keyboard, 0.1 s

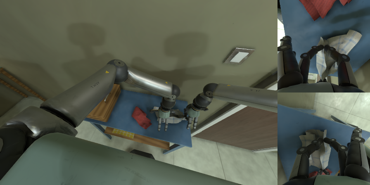R 360 667 289, 0 100 0, 12 0 -99, 0, tips 0 -10 145, 23 85 143, 0 7 146, -23 78 145. L 166 672 285, 0 100 1, 3 -1 100, 0, tips 0 10 146, 23 -89 140, 0 -7 148, -23 -89 139. Base. Camera 728, 0 79 62, 100 0 0

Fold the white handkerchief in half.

L> ring 0 1 1
